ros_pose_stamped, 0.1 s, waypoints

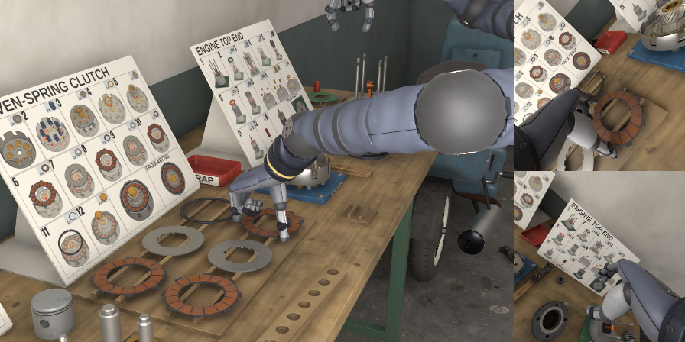R 552 -247 293, 0 0 -100, 100 -3 0, 54, tips 15 12 125, 24 81 126, 6 82 125, -10 40 66, -22 39 59. L 578 265 25, 1 0 -100, -94 34 -1, 67, tips 15 9 124, 15 -102 125, 6 -44 74, -10 -40 66, -21 -39 59. Base. Camera 221 1205 532, 33 -87 -37, -93 -36 0
right_pose: {position: {x: 0.5517, y: -0.2472, z: 0.2929}, orientation: {x: 0.719, y: 0.695, z: -0.002, w: 0.001}}
right_gripper: {position: 0.0543}
right_thumb: {thumb_x: 0.0150, thumb_y: 0.0122, thumb_z: 0.1245}
right_index: {index_x: 0.0235, index_y: 0.0812, index_z: 0.1258}
right_middle: {middle_x: 0.0058, middle_y: 0.0817, middle_z: 0.1255}
right_ring: {ring_x: -0.0100, ring_y: 0.0404, ring_z: 0.0658}
right_little: {little_x: -0.0217, little_y: 0.0388, little_z: 0.0594}
left_pose: {position: {x: 0.5775, y: 0.2647, z: 0.0247}, orientation: {x: -0.573, y: 0.820, z: -0.003, w: 0.004}}
left_gripper: {position: 0.0666}
left_thumb: {thumb_x: 0.0151, thumb_y: 0.0086, thumb_z: 0.1240}
left_index: {index_x: 0.0150, index_y: -0.1023, index_z: 0.1247}
left_middle: {middle_x: 0.0062, middle_y: -0.0436, middle_z: 0.0742}
left_ring: {ring_x: -0.0102, ring_y: -0.0403, ring_z: 0.0658}
left_little: {little_x: -0.0212, little_y: -0.0390, little_z: 0.0593}
base: {forward: 0.0000, left: 0.0000, turn_left: 0.000}

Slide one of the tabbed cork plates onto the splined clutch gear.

right_pose: {position: {x: 0.5517, y: -0.2473, z: 0.2928}, orientation: {x: 0.719, y: 0.695, z: -0.002, w: 0.001}}
right_gripper: {position: 0.0550}
right_thumb: {thumb_x: 0.0143, thumb_y: 0.0111, thumb_z: 0.1245}
right_index: {index_x: 0.0245, index_y: 0.0811, index_z: 0.1258}
right_middle: {middle_x: 0.0058, middle_y: 0.0822, middle_z: 0.1255}
right_ring: {ring_x: -0.0101, ring_y: 0.0404, ring_z: 0.0650}
right_little: {little_x: -0.0214, little_y: 0.0387, little_z: 0.0594}
left_pose: {position: {x: 0.5774, y: 0.2645, z: 0.0250}, orientation: {x: -0.573, y: 0.820, z: -0.006, w: 0.005}}
left_gripper: {position: 0.0647}
left_thumb: {thumb_x: 0.0151, thumb_y: 0.0056, thumb_z: 0.1240}
left_index: {index_x: 0.0150, index_y: -0.0988, index_z: 0.1248}
left_middle: {middle_x: 0.0063, middle_y: -0.0436, middle_z: 0.0737}
left_ring: {ring_x: -0.0102, ring_y: -0.0404, ring_z: 0.0657}
left_little: {little_x: -0.0217, little_y: -0.0397, little_z: 0.0584}
